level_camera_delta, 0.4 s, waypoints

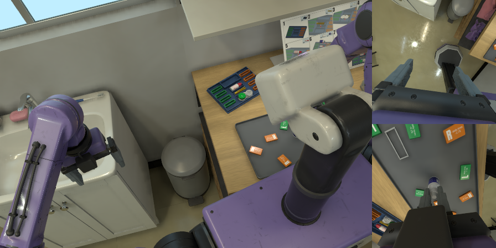R 282 949 619, 0 100 0, 11 0 -99, 18. L -295 623 319, 0 100 0, 92 0 40, 94. Base. Camera 1827, -12 82 56, 99 14 0

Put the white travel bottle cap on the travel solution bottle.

R501499500500507500482 L501500501 B500500500
